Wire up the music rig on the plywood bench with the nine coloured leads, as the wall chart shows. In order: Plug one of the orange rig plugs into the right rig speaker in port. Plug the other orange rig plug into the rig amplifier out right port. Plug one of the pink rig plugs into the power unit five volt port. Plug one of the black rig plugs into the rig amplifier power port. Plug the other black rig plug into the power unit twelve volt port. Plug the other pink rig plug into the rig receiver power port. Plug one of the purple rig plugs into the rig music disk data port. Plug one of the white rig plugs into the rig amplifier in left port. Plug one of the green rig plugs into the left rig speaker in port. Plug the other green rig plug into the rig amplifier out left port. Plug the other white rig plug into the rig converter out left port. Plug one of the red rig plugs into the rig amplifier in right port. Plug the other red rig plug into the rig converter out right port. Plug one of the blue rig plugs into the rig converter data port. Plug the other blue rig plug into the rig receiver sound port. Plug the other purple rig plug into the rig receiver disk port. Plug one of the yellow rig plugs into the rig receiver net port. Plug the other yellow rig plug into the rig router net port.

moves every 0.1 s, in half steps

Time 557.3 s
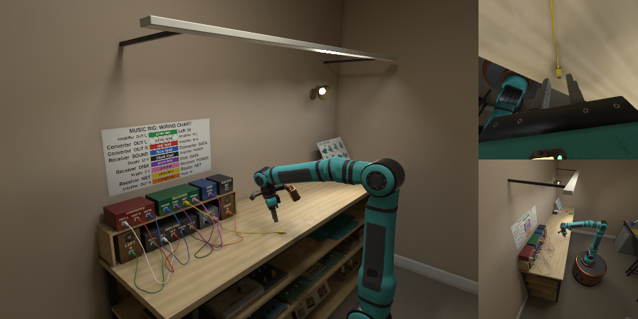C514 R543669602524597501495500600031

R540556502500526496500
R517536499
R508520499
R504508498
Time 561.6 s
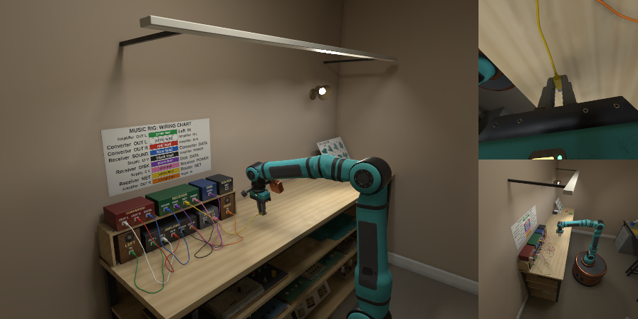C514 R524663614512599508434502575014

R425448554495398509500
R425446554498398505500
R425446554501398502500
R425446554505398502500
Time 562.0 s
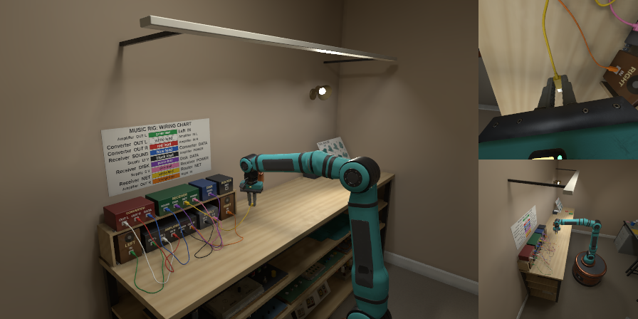C514 R512654623504599511403501526014

R426446556512398502500
R426446556519398503500
R422446557522398506500
R421450558522400510500
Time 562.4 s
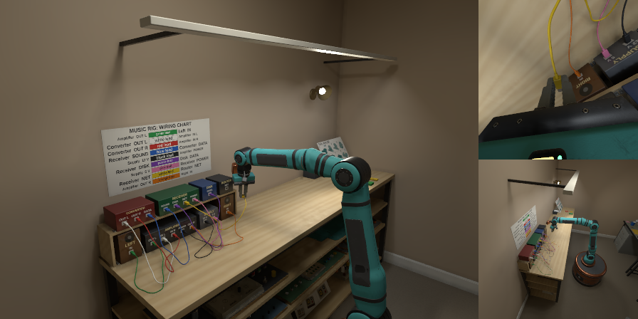C514 R499646633494598519405500468014

R424458557517410510500
R430468550510422509500
R445482539507444506500
R461492530502464504500
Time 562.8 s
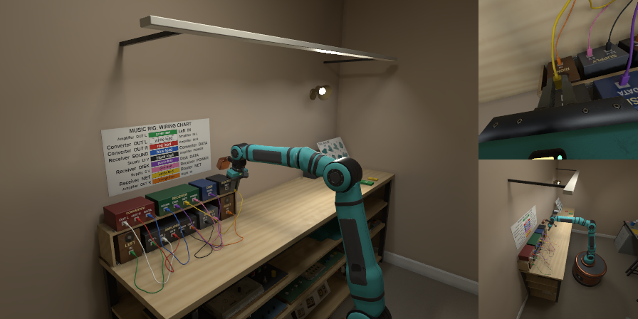C514 R488641641482596520427500431014

R477498518
R488500512
R492500506
hold
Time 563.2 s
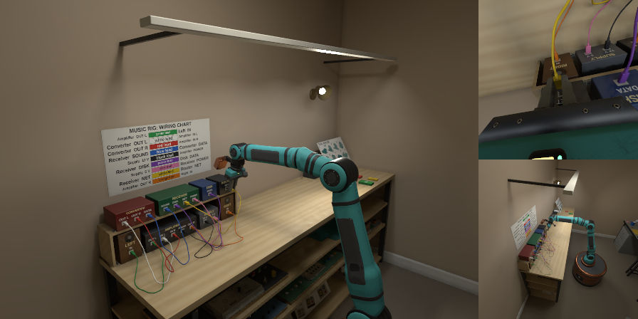C514 R486642644480596519431499428014

R496500502
hold
hold
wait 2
R500496500503500501500
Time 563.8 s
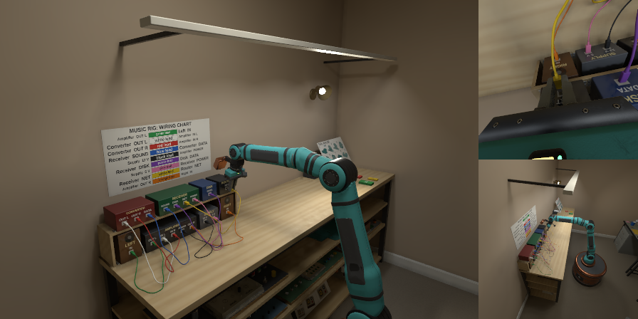C514 R485642644480596519430499428014

R498496501
R495496504
R490496507
R487498510
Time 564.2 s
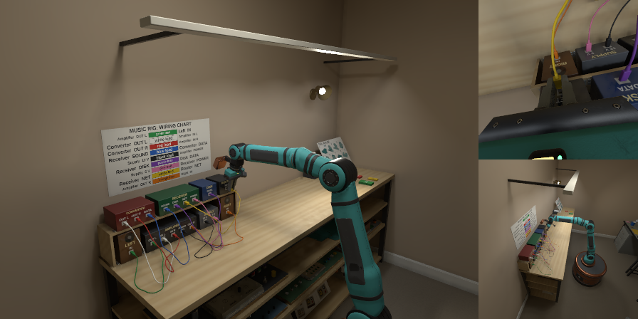C514 R485642645480596520430500428014

R487498510
R488496512
R486498513
R484498513
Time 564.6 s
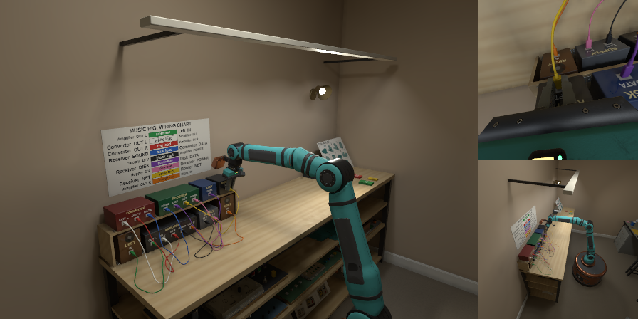C514 R482642646480596519430500428014

R484498513
hold
hold
R493498505
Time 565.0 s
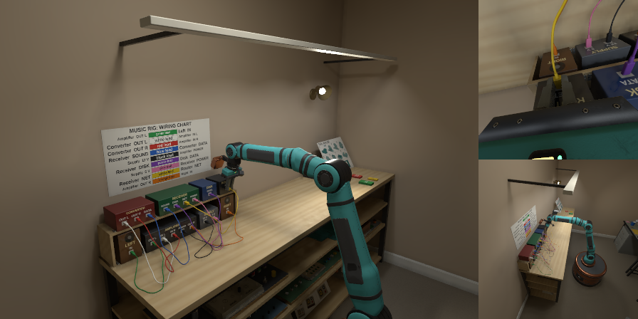C514 R481642647481597518430500428014

R496498502
R500498500
R503498497
hold
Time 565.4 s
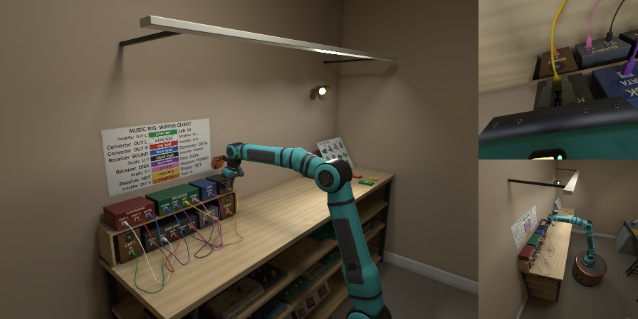C514 R481642647480596519430500428014

hold
hold
R501498497501500502513
hold
